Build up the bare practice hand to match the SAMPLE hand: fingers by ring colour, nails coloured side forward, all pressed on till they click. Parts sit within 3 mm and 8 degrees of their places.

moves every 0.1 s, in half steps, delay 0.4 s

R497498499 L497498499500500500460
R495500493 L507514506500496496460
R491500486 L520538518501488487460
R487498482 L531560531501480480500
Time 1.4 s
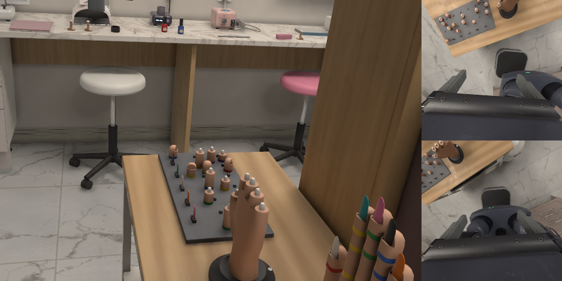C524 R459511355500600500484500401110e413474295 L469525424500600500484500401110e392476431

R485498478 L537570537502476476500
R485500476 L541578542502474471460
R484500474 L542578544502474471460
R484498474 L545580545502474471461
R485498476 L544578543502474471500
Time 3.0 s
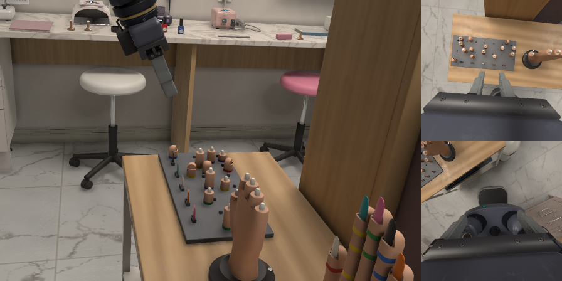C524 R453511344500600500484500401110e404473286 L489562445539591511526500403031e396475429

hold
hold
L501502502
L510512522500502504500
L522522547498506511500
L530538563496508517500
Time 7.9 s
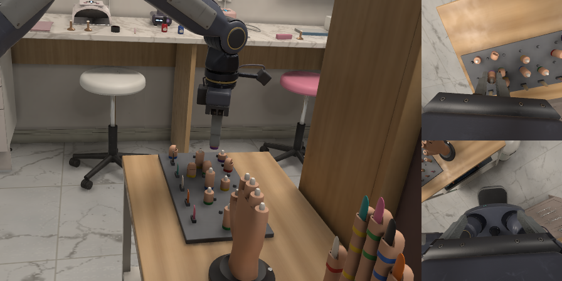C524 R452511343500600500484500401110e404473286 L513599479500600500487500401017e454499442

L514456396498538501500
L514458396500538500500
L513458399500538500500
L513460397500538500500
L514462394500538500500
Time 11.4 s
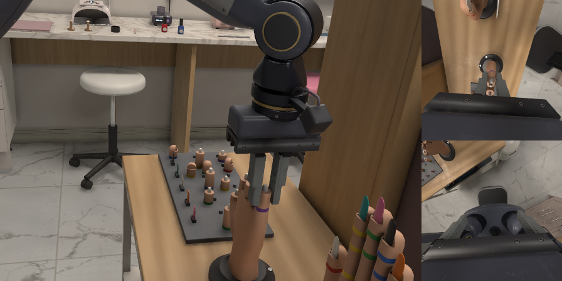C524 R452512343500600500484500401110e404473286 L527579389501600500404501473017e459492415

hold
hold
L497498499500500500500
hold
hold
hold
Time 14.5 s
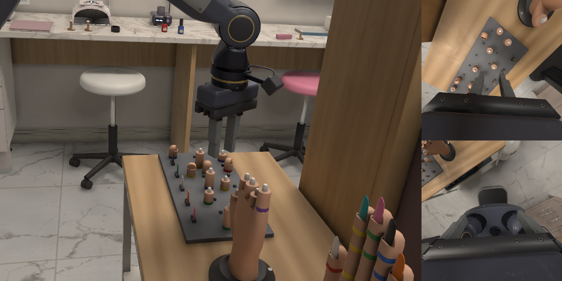C524 R452511343500600500484500401110e404473286 L513593451499600500434500425031e449491436

L497514503
hold
hold
hold
L496516495499500498500
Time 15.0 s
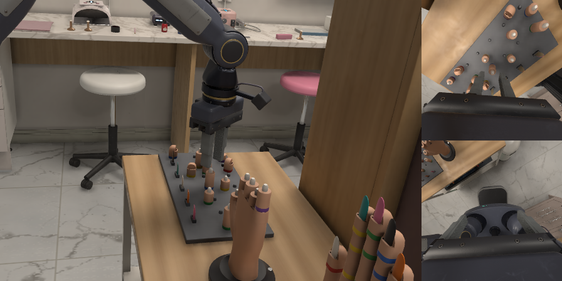C524 R452511343500600500484500401110e404473286 L511603461499600500443500418031e452496440

L496532495
L496536495
L499530498
L497526499
L497520499
L497512499
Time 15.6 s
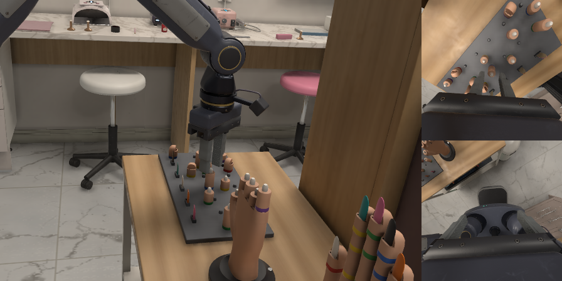C524 R452511343500600500484500401110e404473286 L510607461500600500443500418031e454498441

L499506498
hold
hold
L497496499500500500469
hold
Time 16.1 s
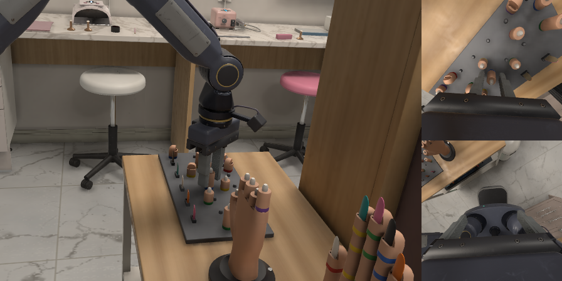C524 R452511343500600500484500401110e404473286 L510614461500600500443500418031e457501442

hold
hold
hold
hold
hold
hold
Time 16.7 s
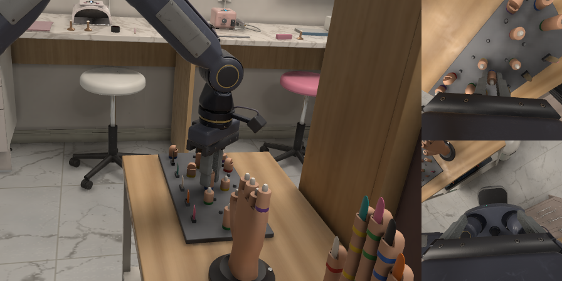C524 R452511343500600500484500401110e404473286 L510614461500600500443500418017e456501442

L500470494499504498500
L502440482499508498500
L506424459500516500500
L510428436501522502500
L516432423500524500500
L517434419500524500500
L516436417500524500500
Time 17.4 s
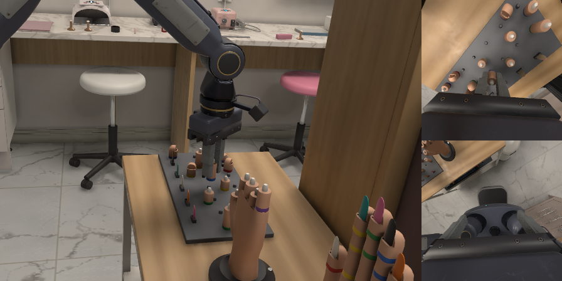C524 R452511343500600500484500401110e404473286 L511604457501600500438500422017e452496439

L515438415500526500500
L517442415500526500500
L517444415500524500500
L518446412498524501500
L518446412498524501500
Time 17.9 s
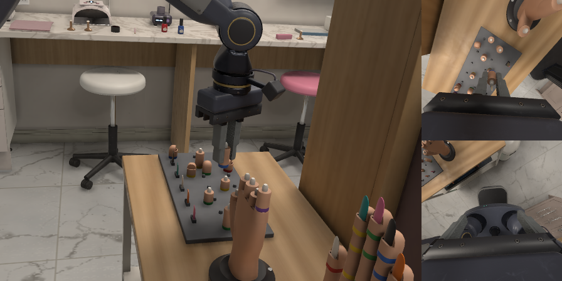C524 R452511343500600500484500401110e404473286 L516586435501600500421500438017e448488432

L518448412500526500500
L518452412500524500500
L516462417500522500500
L514472424500520500500
L508496448500514500500
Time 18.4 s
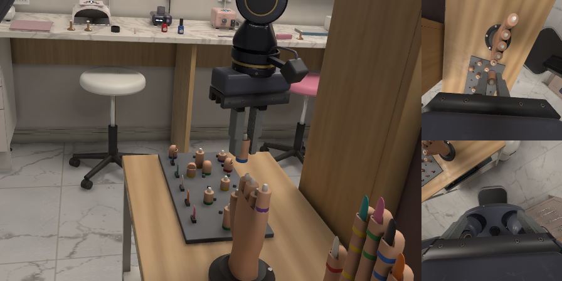C524 R452511343500600500484500401110e404473286 L523570409500600500408500461017e449487425

L505516473500508500500
L500514489
hold
hold
L498500501
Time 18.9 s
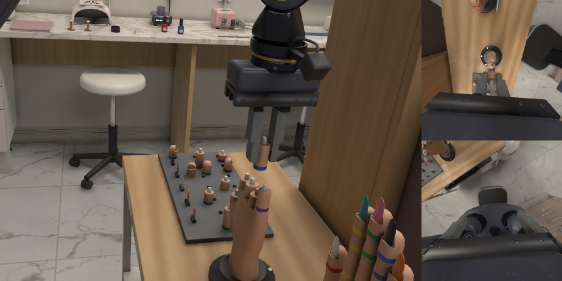C524 R452511343500600500484500401110e404473286 L526568395500600500404500473017e454488419

L498502501
L498512501
L498524501
L498526501
L498520501499500498500
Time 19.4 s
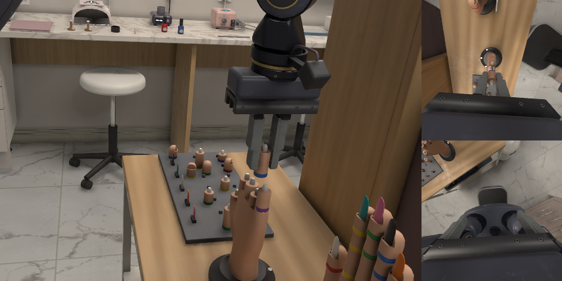C524 R452511343500600500484500401110e404473286 L526569395500600500404500474017e454488418

L497516499
L497514499
L497514499
L497516499
L497520499
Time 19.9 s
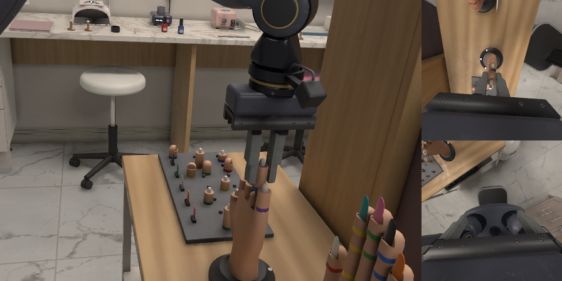C524 R452511343500600500484500401110e404473286 L526575395500600499404500474017e456490419

L497526499
L497526499
L497524499
L497516499
L497508499
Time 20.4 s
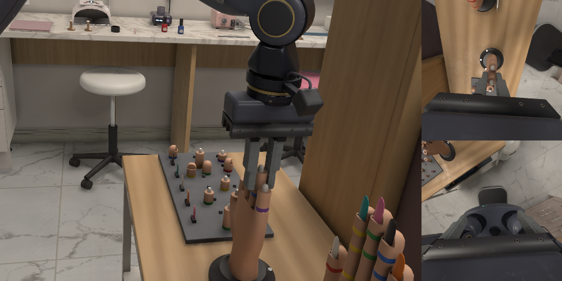C524 R452511343500600500484500401110e404473286 L526576395501600500404501474017e456490419

L497502499
L497498499
hold
L497496499
hold
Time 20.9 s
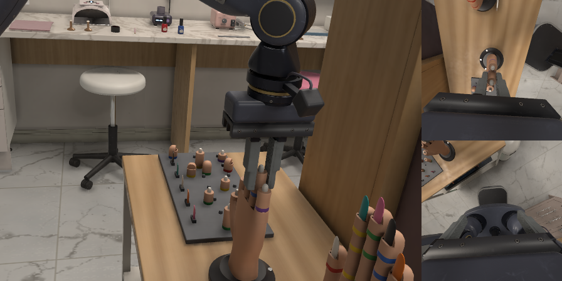C524 R452512343500600500484500401110e404474286 L526576395500600500404500474017e456490419

hold
L497496499500500500510
L497496499500500500509
hold
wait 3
L498486501
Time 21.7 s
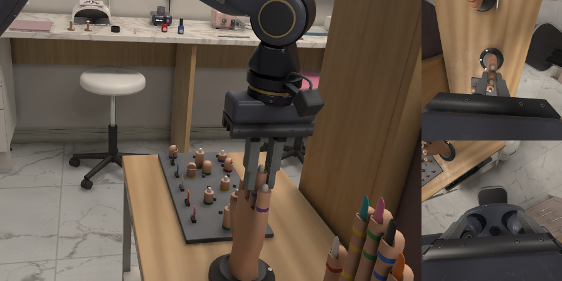C524 R452511343500600500484500401110e404473286 L526576395500600500404500474024e456490419

L497460499
L496450508500498500505
L495464526500492500500
L489492551500486500500
L485522574500480500500
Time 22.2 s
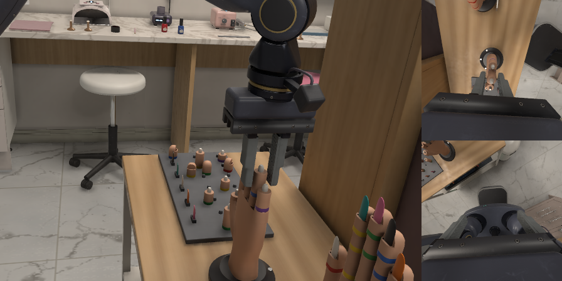C524 R452511343500600500484500401110e404473286 L526571395500600500404500474026e455489419

L483546585500476500500
L482556582500474500500
L483564575500474500500
L486576570500474500500
L489582555502476499500
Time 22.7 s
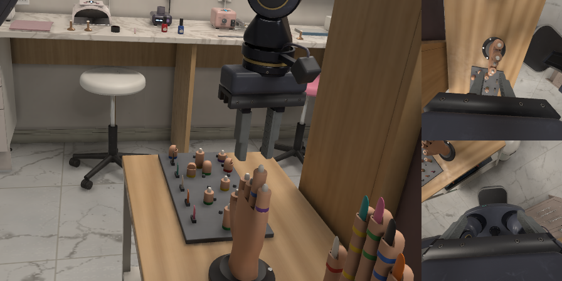C524 R452511343500600500484500401110e404473286 L523573410500600500408500460031e451487424

L491582538502478499500
L493570522500482500500
L495554508500488500500
L497534503
hold
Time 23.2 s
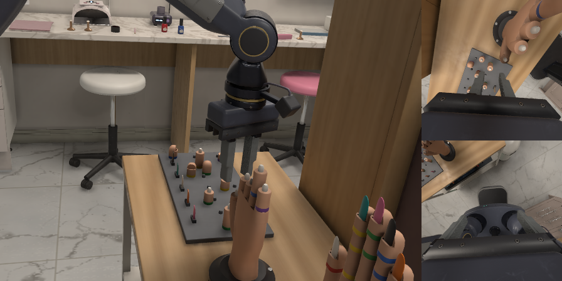C524 R452511343500600500484500401110e404473286 L520596427500600500421500438031e454492429

L497500499
hold
hold
L499516496
L499532496
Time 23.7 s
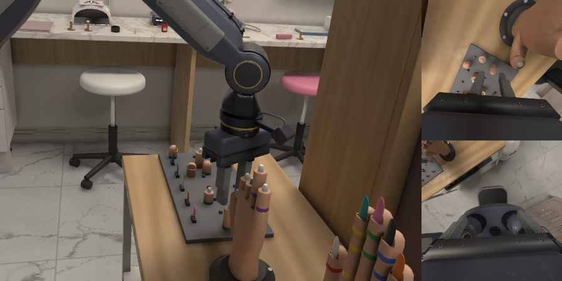C524 R452511343500600500484500401110e404473286 L520603428500600500423500436031e458495430

L499538496
L499532498
L497526499
L497520499
L497512499
L498506501
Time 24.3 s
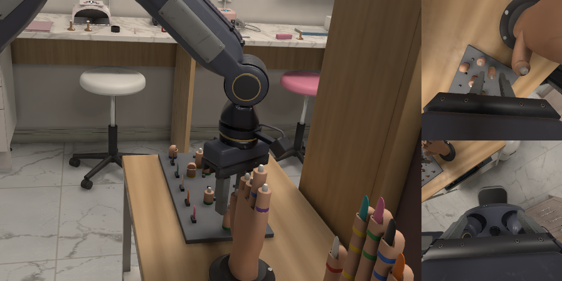C524 R452511343500600500484500401110e404473286 L520610427500600500423500436031e462499429

hold
L499500498
L499498498500500500469
hold
hold
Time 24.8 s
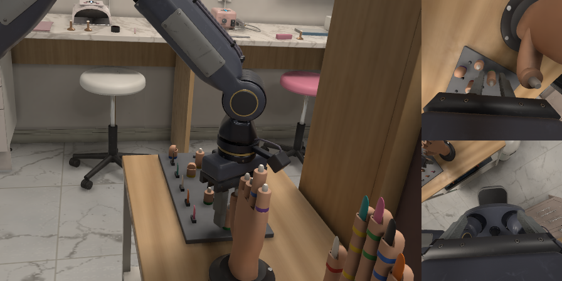C524 R452511343500600500484500401110e404473286 L520614428500600500423500436031e463500430

L497498499
hold
hold
hold
hold
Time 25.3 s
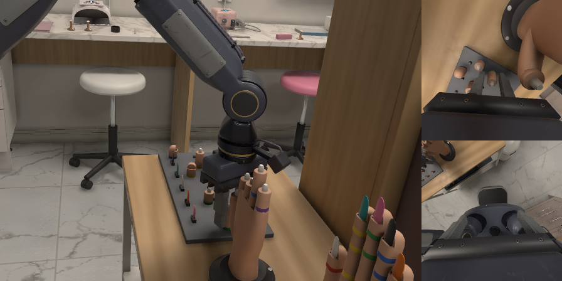C524 R452511343500600500484500401110e404473286 L520614427500600500423500436018e463500430

L497464499500504500500
L499428496500508500500
L500404487500514500500
L500398478500520500500
L503392469500524500500
L504398460500522500500
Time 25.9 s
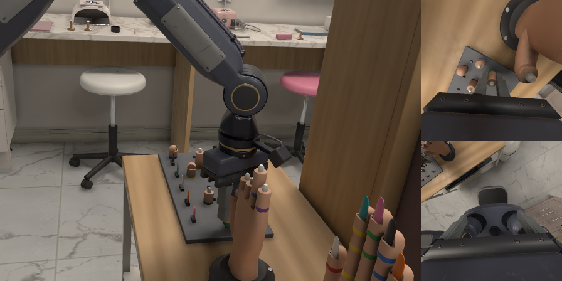C524 R452511343500600500484500401110e404473286 L520606427500600500422500438017e460497430

L506402448500522500500
L509404439500524500500
L510412430500524500500
L509426428500522500500
L509450433500518500500
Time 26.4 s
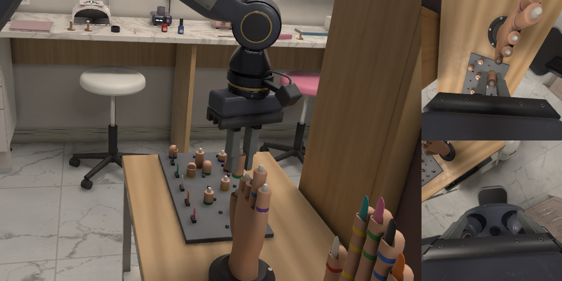C524 R452511343500600500484500401110e404473286 L521579418500600500411500455017e450488427

L504480449500512500500
L503512473500506500500
L499532492
L498526501
L498508501
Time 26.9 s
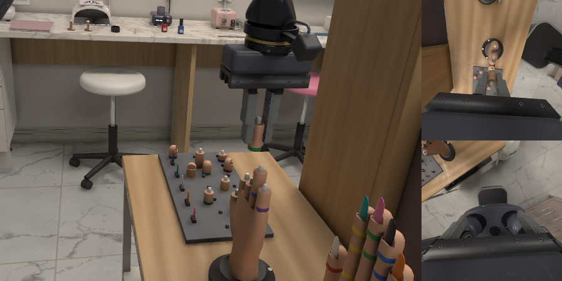C524 R452512343500600500484500401110e404473286 L524563401500600500404500472017e450486421

hold
hold
L497510499
L497522499
L498526501
L498522501
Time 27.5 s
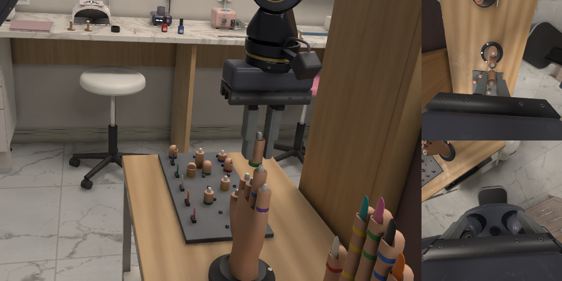C524 R452511343500600500484500401110e404473286 L524567400500600500404500473017e452487421

L497516499
L497514499
L497514499
L497516499
L497518499
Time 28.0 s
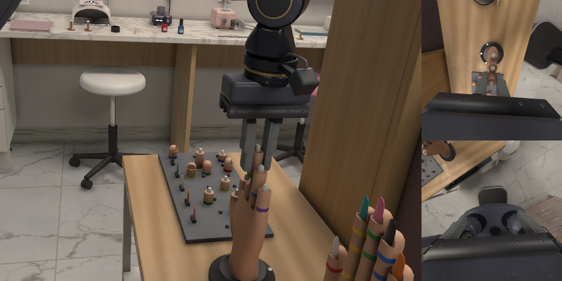C524 R452511343500600500484500401110e404473286 L524573400500600500404500473017e453488421

L497524499
L497524499
hold
L497516499
L497506499
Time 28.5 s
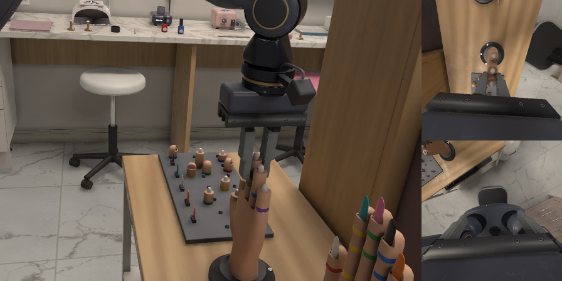C524 R452511343500600500484500401110e404473286 L524575400501600500404501473017e454489421

L497500499
L497496499
hold
hold
L497496499500500500510
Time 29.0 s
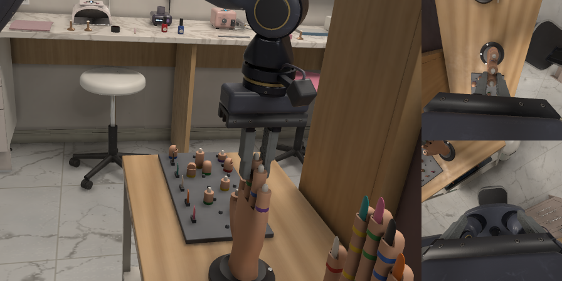C524 R453512343500600500484500401110e404474286 L524575400500600500404500473017e454489421

L497496499500500500508
hold
hold
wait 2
L497482499
L497454499
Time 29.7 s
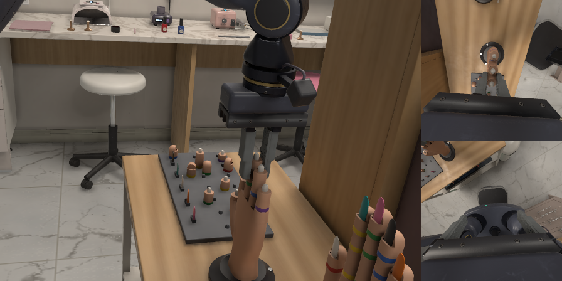C524 R452511343500600500484500401110e404473286 L524575400500600500404500473025e454489421

L495448515500500500506
L486474544
L482504571
L477524588
L476532596
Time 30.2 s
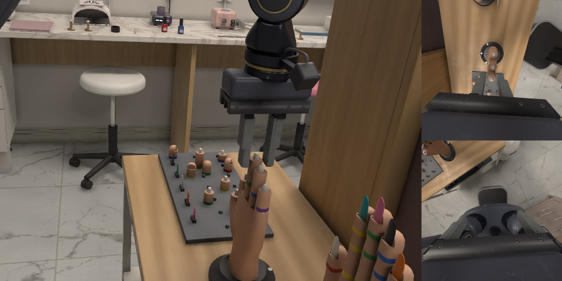C524 R452511343500600500484500401110e404473286 L524567403500600500404500473026e451487422

L474536602
L475536597
L475540597
L475540597
L473540600
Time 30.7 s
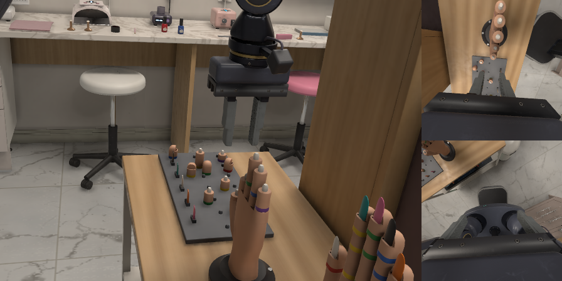C524 R452511343500600500484500401110e404473286 L519574425500600500404500473031e446486430

L475540597
L476540595
L476542595
L476542596
L477542592502502499500
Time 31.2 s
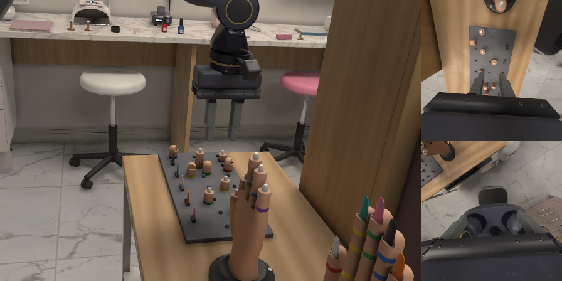C524 R452511343500600500484500401110e404473286 L512585452500600500404500473031e444489438

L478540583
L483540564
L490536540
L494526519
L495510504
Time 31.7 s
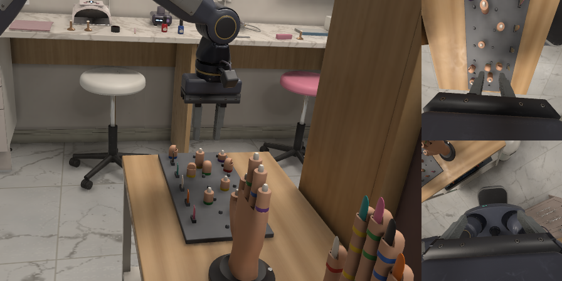C524 R452511344500600500484500401110e404473286 L506597477500600500404500474031e446497448

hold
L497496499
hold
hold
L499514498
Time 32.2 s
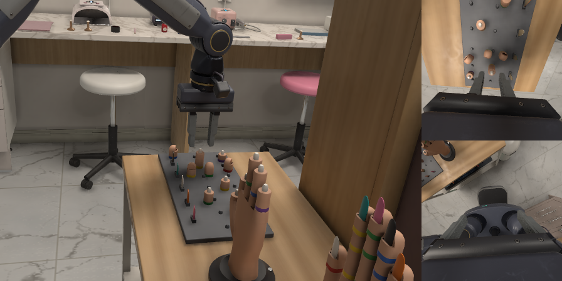C524 R452511343500600500484500401110e404473286 L504603483500600500404500474031e447501451

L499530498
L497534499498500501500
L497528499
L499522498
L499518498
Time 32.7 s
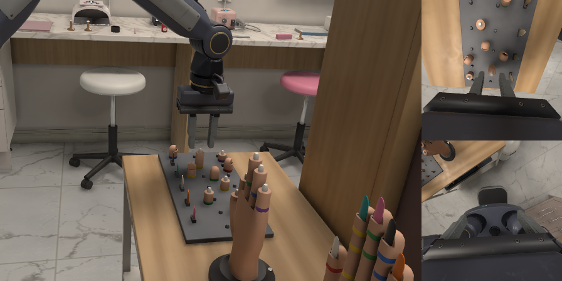C524 R452511343500600500484500401110e404473286 L505607483500600500404500474031e449502452

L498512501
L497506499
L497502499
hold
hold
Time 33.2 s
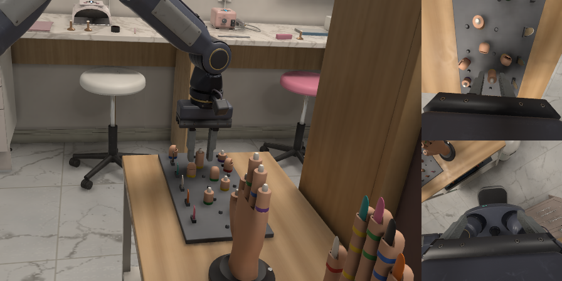C524 R452511343500600500484500401110e404473286 L505613483500600500404499474031e451506453

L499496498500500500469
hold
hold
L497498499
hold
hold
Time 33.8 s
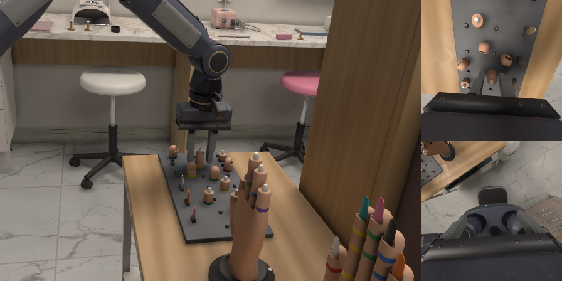C524 R452511343500600500484500401110e404473286 L505614483499600499404499474030e451506453

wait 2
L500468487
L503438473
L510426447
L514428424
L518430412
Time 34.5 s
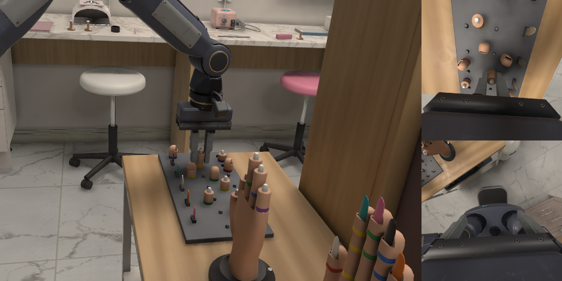C524 R453512344500600500484500401110e404473286 L505611483499600499404499474017e450505453

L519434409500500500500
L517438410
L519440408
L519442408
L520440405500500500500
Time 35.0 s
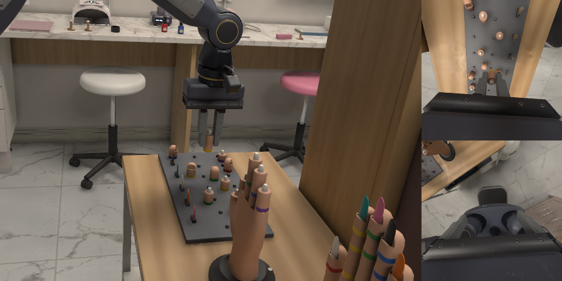C524 R452512343500600500484500401110e404473286 L509592463500600500404500474017e446493442

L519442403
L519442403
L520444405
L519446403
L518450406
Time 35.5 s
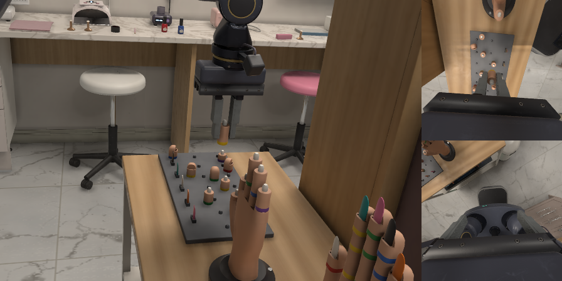C524 R452511343500600500484500401110e404473286 L515577438500600500404500473017e443487434

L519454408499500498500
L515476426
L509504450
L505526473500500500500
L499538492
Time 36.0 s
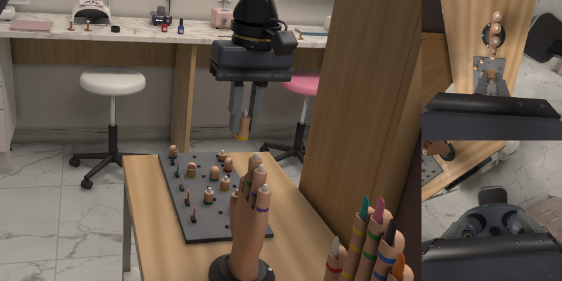C524 R452511343500600500484500401110e404473286 L522562410501600500404501473017e446485426

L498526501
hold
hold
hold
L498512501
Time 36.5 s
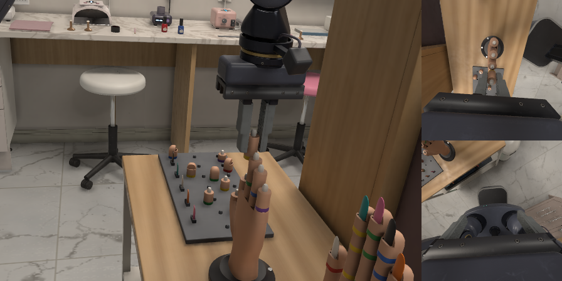C524 R452512343500600500484500401110e404473286 L523569406500600500404500473017e450487423

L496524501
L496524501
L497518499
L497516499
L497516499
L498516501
